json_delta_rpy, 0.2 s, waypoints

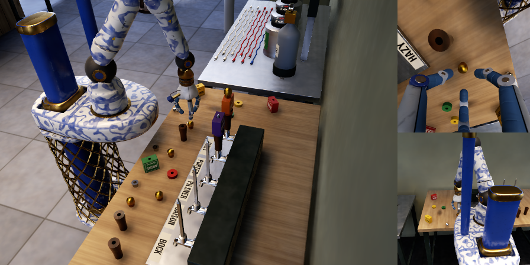R 326 164 88, 0 1 -100, -54 84 0, 47, tips 0 -31 147, 27 16 146, -27 16 147. Base. Camera 763 -865 941, -27 70 -66, 94 33 -4

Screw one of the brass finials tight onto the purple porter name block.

{"arm": {"position": {"x": 1.8, "y": 0.4, "z": -15.7}, "grip": 0.31, "thumb": {"thumb_x": 0.0, "thumb_y": 2.5, "thumb_z": -0.5}, "index": {"index_x": -2.5, "index_y": -2.0, "index_z": -0.5}, "middle": {"middle_x": 2.4, "middle_y": -1.4, "middle_z": -0.5}}, "base": {"forward": 0.3, "left": -0.2, "turn_left": 0.0}}
